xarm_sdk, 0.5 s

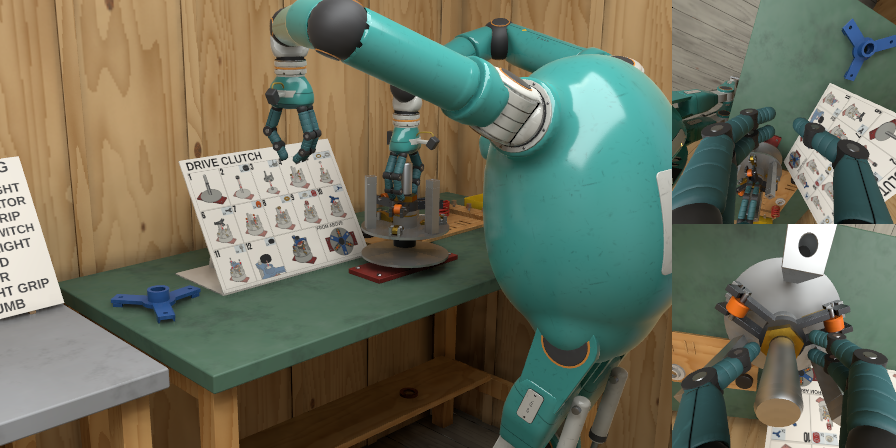R 399 -8 179, 0 -1 -100, -9 100 -1, 53, tips 0 -36 146, 12 35 146, -12 35 147. L 401 349 314, 1 -1 -100, 97 24 1, 19, tips 0 19 145, 12 -17 147, -12 -17 147. Base. Camera -708 1471 604, 64 -72 -26, -75 -66 -1
right.set_servo_cartesian([398.6, -7.5, 178.8, -179.7, 0.0, -174.6])
right.set_gripper_position(359)
right.move_thumb(0.0, -35.7, 145.5)
right.move_index(11.5, 34.9, 146.4)
right.move_middle(-11.5, 34.6, 146.5)
left.set_servo_cartesian([401.1, 348.9, 314.5, 179.5, 0.4, 103.8])
left.set_gripper_position(126)
left.move_thumb(0.0, 18.5, 145.0)
left.move_index(11.5, -17.2, 146.6)
left.move_middle(-11.5, -17.4, 146.6)
base.move(0.0, 0.0, 0.0)

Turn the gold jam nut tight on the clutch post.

right.set_servo_cartesian([397.5, -7.3, 176.8, -179.7, -0.3, -138.8])
right.set_gripper_position(255)
right.move_thumb(0.0, -22.2, 142.6)
right.move_index(11.5, 24.6, 145.0)
right.move_middle(-11.5, 24.3, 145.1)
left.set_servo_cartesian([401.1, 349.0, 313.9, 179.6, 0.4, 103.8])
left.set_gripper_position(128)
left.move_thumb(0.0, 18.6, 145.0)
left.move_index(11.5, -17.3, 146.6)
left.move_middle(-11.5, -17.8, 146.7)
base.move(-0.1, 0.1, 0.0)
